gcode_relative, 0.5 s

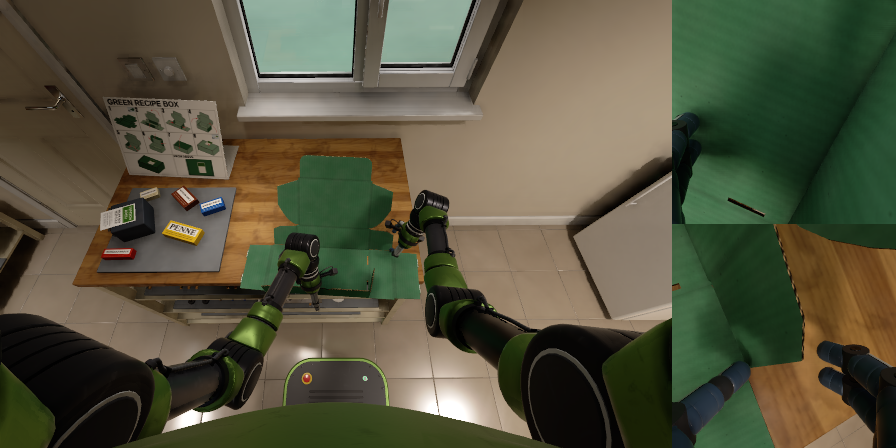R 560 -211 854, 29 18 -94, 92 -34 22, 53, tips 0 -35 145, 12 34 147, -12 35 147. L 409 77 824, 16 1 -99, -96 -21 -16, 126, tips 0 75 145, 12 -73 147, -12 -74 147. Base. Head 0 60. Camera 97 -2 1772, 50 0 -87, 0 -100 0

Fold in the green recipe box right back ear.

T1 G91 G1 X-33.8 Y34.6 Z19.0 A3.3 B-0.8 C-6.2 S52.5
T2 G91 G1 X0.0 Y0.0 Z0.0 A0.0 B0.0 C0.0 S116.6
T2 M100 (index) 0.0 -0.9 -0.1
